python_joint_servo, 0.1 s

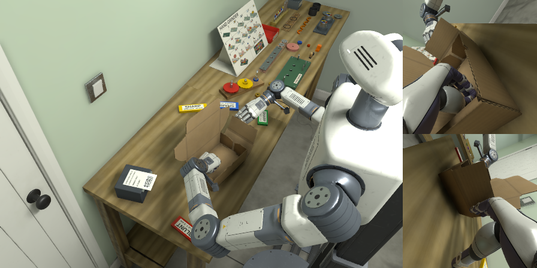R joints -9 28 29 82 92 -84 -123, 420 -414 61, 55 21 -81, 12 94 32, 96, tips 15 -12 123, 21 101 126, 4 106 126, -12 107 121, -28 105 102. L joints 45 11 -79 67 94 -42 -83, 464 -125 16, 16 -27 -95, 37 91 -19, 0, tips 12 -44 122, 20 -52 124, 4 -56 124, -12 -56 121, -28 -58 109. Torso joints 873. Base. Camera 190 669 1136, 26 -63 -73, -92 -39 2
right.servo_j([-0.159, 0.493, 0.499, 1.431, 1.614, -1.458, -2.139])
right.gripper.move(0.096)
right.move_thumb(0.015, -0.012, 0.123)
right.move_index(0.021, 0.101, 0.126)
right.move_middle(0.004, 0.106, 0.126)
right.move_ring(-0.012, 0.107, 0.121)
right.move_little(-0.028, 0.105, 0.102)
left.servo_j([0.789, 0.183, -1.374, 1.174, 1.640, -0.741, -1.453])
left.gripper.move(0.000)
left.move_thumb(0.012, -0.044, 0.122)
left.move_index(0.020, -0.052, 0.124)
left.move_middle(0.004, -0.056, 0.124)
left.move_ring(-0.012, -0.056, 0.121)
left.move_little(-0.028, -0.058, 0.109)
torso.move(0.873)
base.move(0.000, 0.000, 0.000)

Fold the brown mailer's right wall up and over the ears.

right.servo_j([-0.148, 0.497, 0.493, 1.419, 1.612, -1.458, -2.139])
right.move_thumb(0.015, -0.013, 0.123)
right.move_index(0.021, 0.106, 0.124)
right.move_middle(0.004, 0.108, 0.125)
left.servo_j([0.774, 0.164, -1.377, 1.116, 1.645, -0.743, -1.493])
left.move_thumb(0.015, -0.043, 0.123)
left.move_index(0.020, -0.053, 0.125)
left.move_little(-0.027, -0.059, 0.109)
torso.move(0.872)
